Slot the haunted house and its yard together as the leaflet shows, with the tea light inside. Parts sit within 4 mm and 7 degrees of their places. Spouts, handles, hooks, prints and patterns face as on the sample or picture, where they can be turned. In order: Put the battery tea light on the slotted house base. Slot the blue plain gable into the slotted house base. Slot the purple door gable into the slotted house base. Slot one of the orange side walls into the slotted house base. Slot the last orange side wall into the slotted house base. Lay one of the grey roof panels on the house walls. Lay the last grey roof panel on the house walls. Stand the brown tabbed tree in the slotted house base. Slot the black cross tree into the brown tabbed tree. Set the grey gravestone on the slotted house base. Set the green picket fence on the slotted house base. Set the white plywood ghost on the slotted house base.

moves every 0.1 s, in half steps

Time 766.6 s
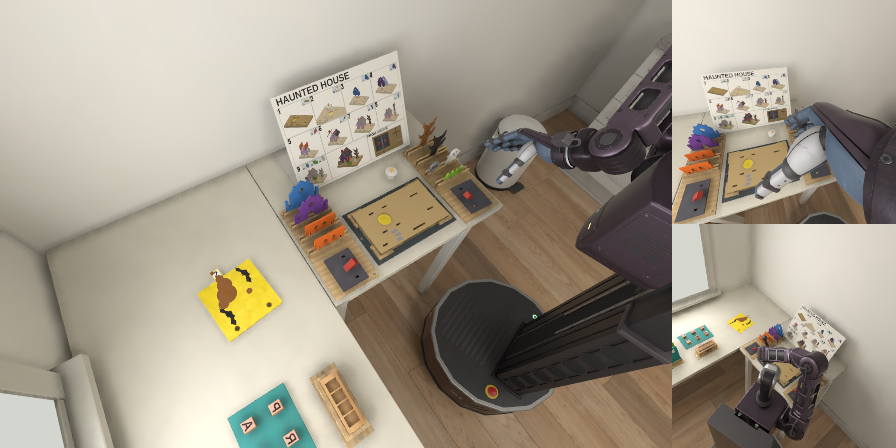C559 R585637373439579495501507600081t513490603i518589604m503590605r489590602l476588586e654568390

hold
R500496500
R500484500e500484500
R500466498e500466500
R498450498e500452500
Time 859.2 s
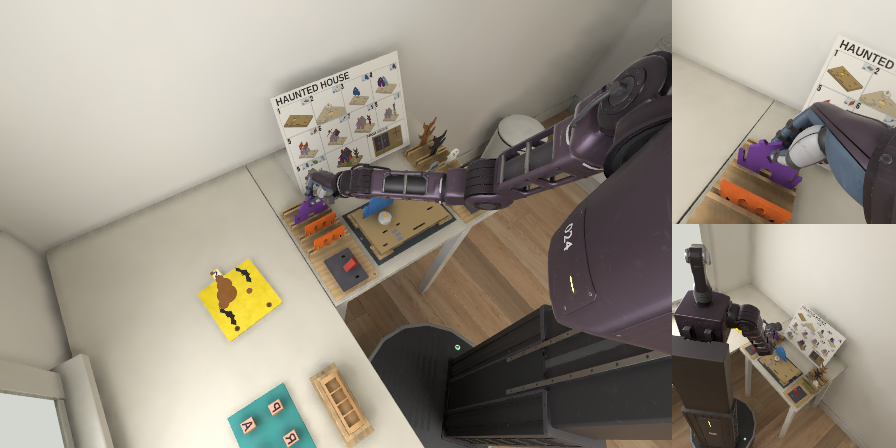C559 R490699390463592490447488584003t513529605i520544606m506545605r492534555l482532550e579637357

R500500498t501514495i498492497m499494497r500500499l501501499
Rt504528485i496485493m498488492r500500497l501501498
Rt506538476i494480489m498483488
Rt506536477m498484489l500500498
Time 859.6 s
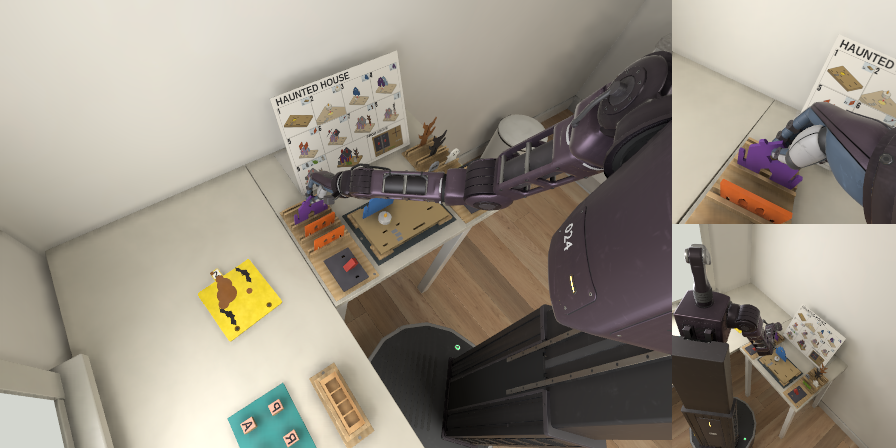C559 R490700390463592490447488584000t513532604i519543606m507543605r492534553l482533548e579637357

Rt505537477i494479489m496483489r500500498l500500498
Ri494479489r500500498
Rm498482488r500500498l500500498
hold
Rr500500498l500501498
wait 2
R502500498r500501498l500501499
hold
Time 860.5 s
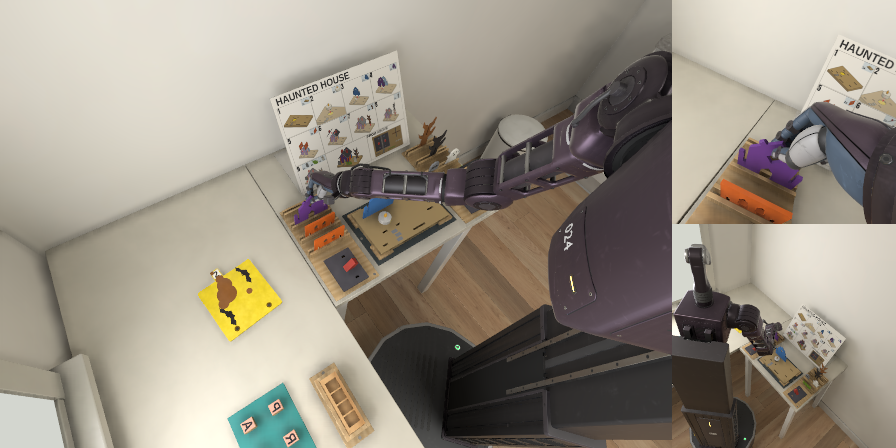C559 R490700390462592490448488584000t512532604i520543606m505543605r492534549l482534544e579637357

hold
hold
R502492498r499501499l500500499
R502480498
R500462498
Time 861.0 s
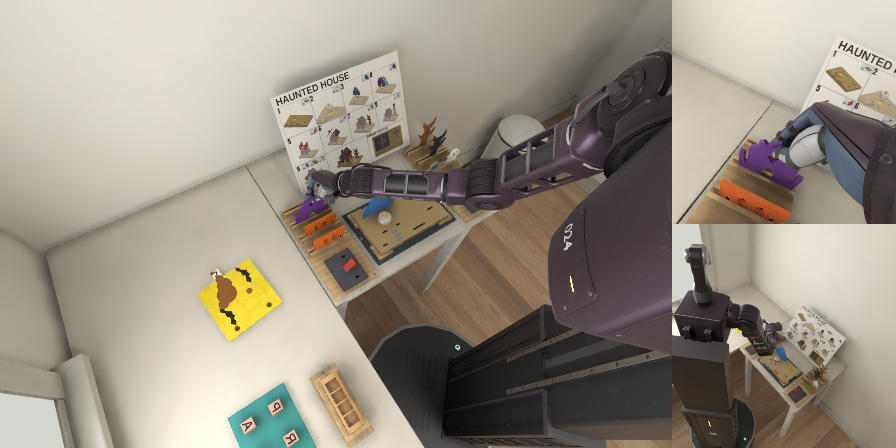C559 R490698390463592490448488584000t512532604i520543606m505543605r491536547l482535543e580638357

R503444496502500500500e526498516
R520428487506502499500e545500513
R540420476508504499500
R564424465510504500500
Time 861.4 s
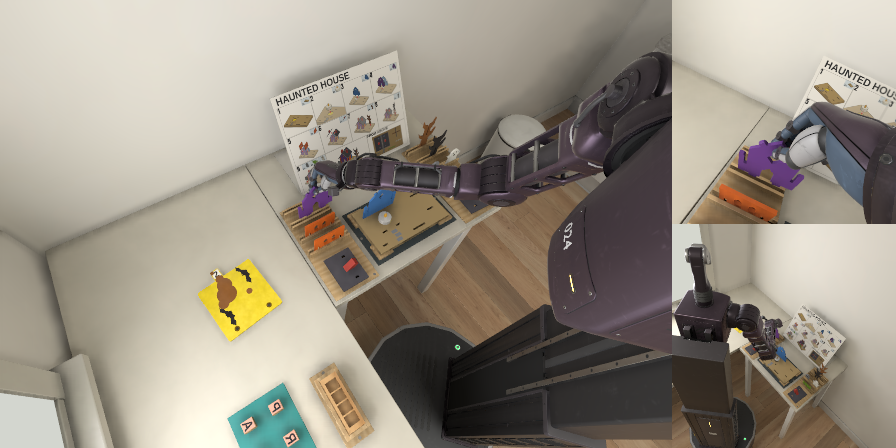C559 R494686388463593493449486585000t512532604i520543606m505543605r491536547l482535543e588638359

R581436458510504500500
R596452456510504500500
R606468457508504499500e605498473
R612490468e610486480
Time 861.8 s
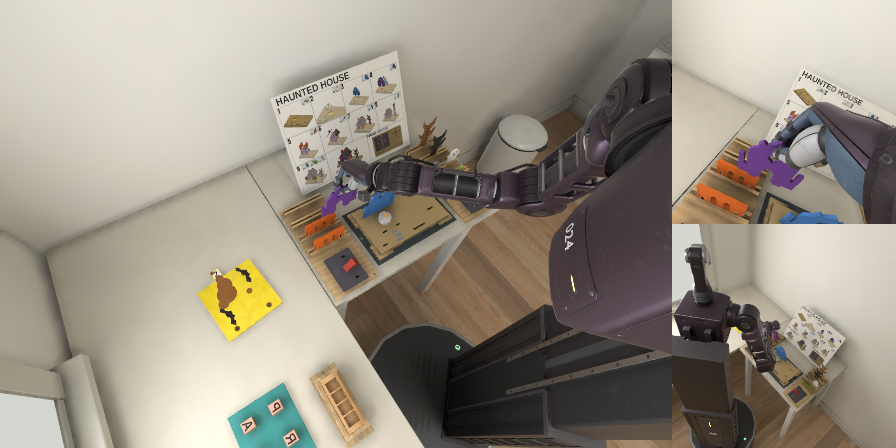C559 R511676380463593500451481585000t512532604i520543606m505543605r491536547l482535543e607639354

R612508483e609476486
R611530499496500499500
R606544510492498499500
R597554517488496500500
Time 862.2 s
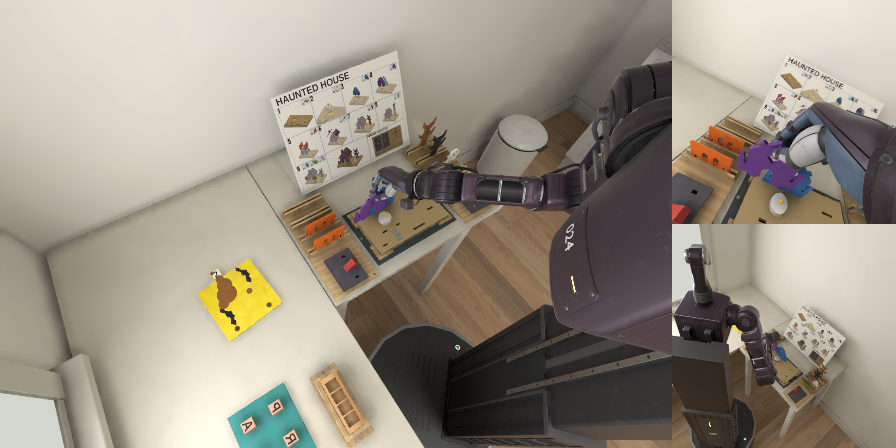C559 R530679379463593499451481585000t512532604i520543606m505543605r491536547l482535543e627633352

R584556517486494500500
R569554514488496500500
R551548512490496498500
R528536504494498499500
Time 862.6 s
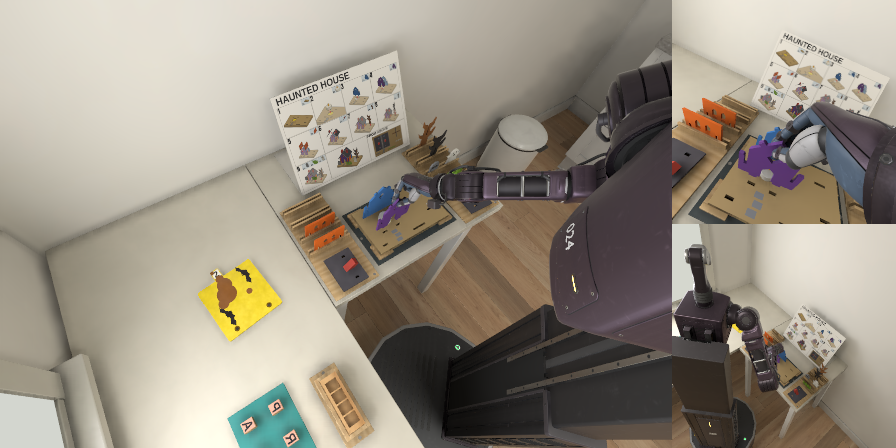C559 R547690382463592489448489585000t512532604i520543606m505543605r491536547l482535543e636627354

R510526502
R500514498
hold
hold
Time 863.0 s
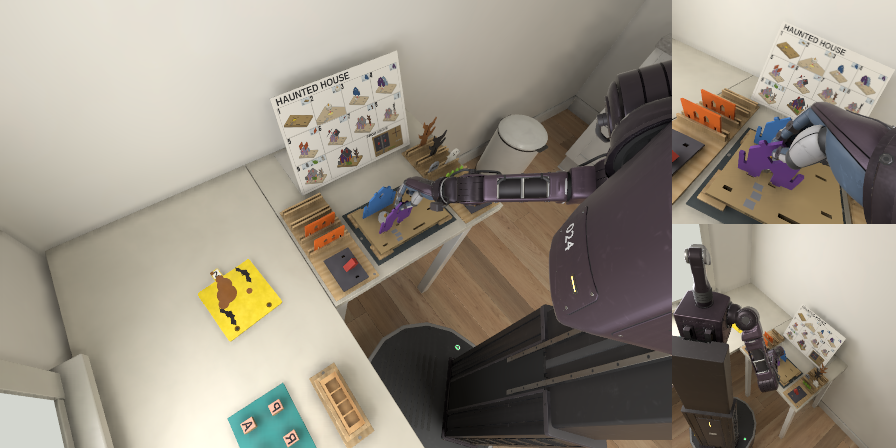C559 R548693382463592488448490585000t512532604i520543606m505543605r491536547l482535543e636627354

hold
hold
hold
R496500499
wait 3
R496502499496504501500
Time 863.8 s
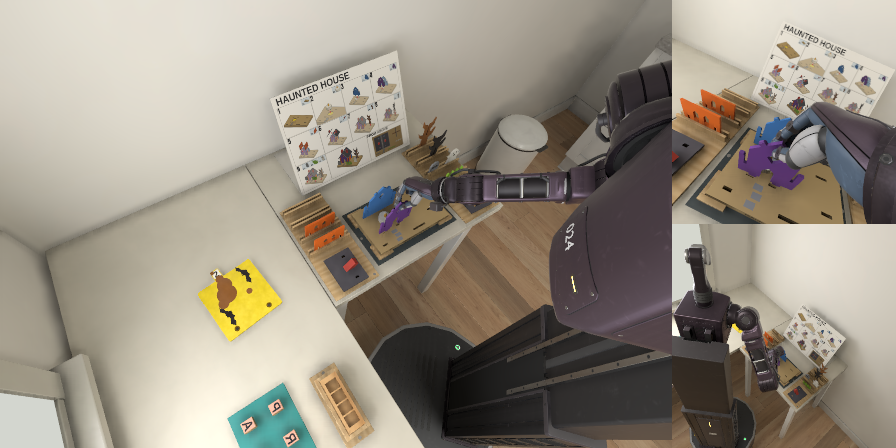C559 R548694382463592488448490585000t512532604i520543606m505543605r491536547l482535543e636627354

R496506499493508503500
R496508499493508503500
R496508499
R498506500
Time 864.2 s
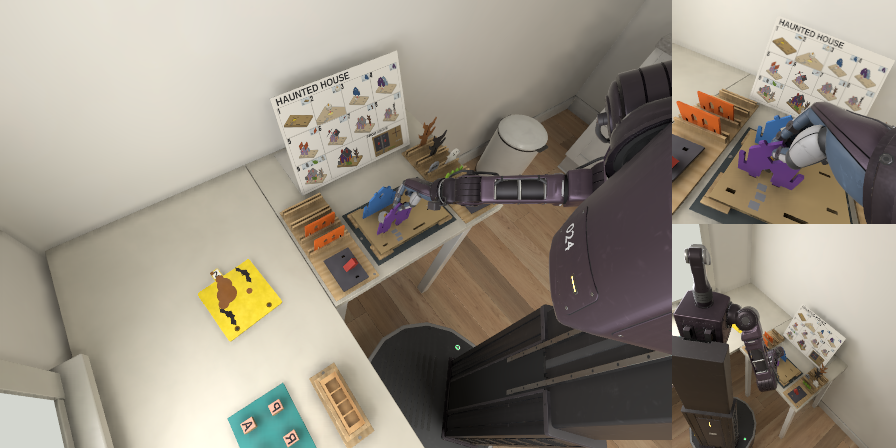C559 R547695383461591486451492587000t512532604i520543606m505543605r491536547l482535543e635628353

R498506500
hold
R498502498
hold
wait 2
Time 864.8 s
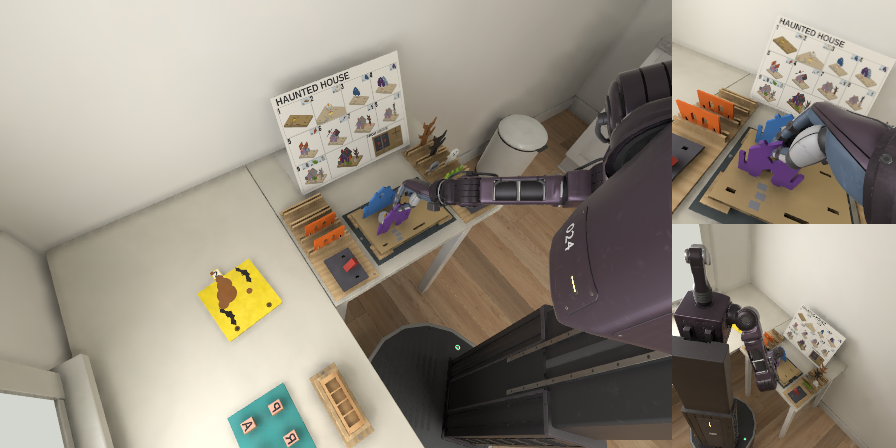C559 R548696383461591486451492587000t512532604i520543606m505543605r491536547l482535543e634629352

R500504500
R500510500
R500514500
R500516498
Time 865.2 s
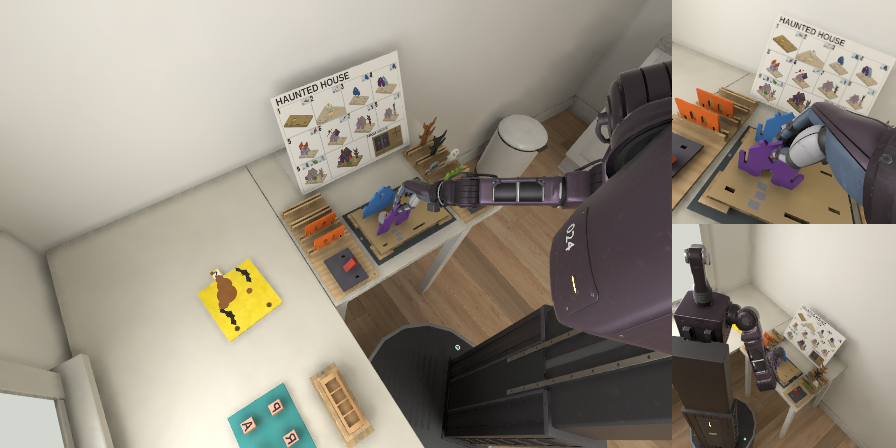C559 R548697383461591487451492587000t512532604i520543606m505543605r491536547l482535543e634629352

R500516498500500500500
R498516498
R498512500
hold
hold
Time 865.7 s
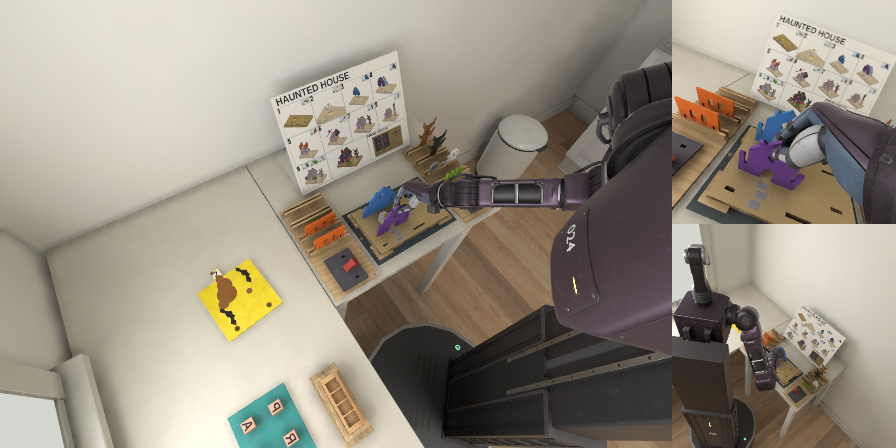C559 R548698383460591487451492587000t512532604i520543606m505543605r491536547l482535543e633630352

R498504498t503520491i497489495m499491495
R500500498500500500500t499500500i500499500m500499500
R500498500t500498500i500502500m500502500
R500496500t500496500i500505500m500504500
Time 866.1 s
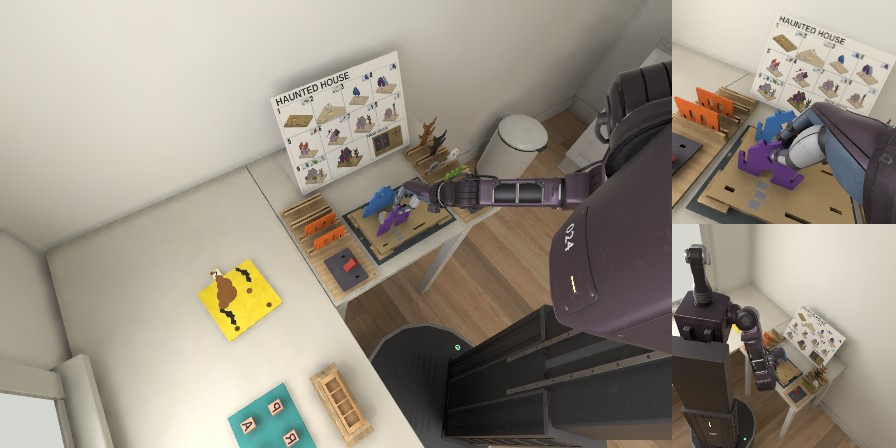C559 R548698383460591486451492587003t512529605i520544606m506545605r491536547l482535543e634629351

R502490498t500491500i499511499m500511500r500500501l500500501
R504482499t500488499i500516498m500513500r500498505l501498504e512488512
R500470498502500500500t500493500i500514499r500499504l500499503e514484514
R489460494506500499500t500498500i500507499r500498504l501499505
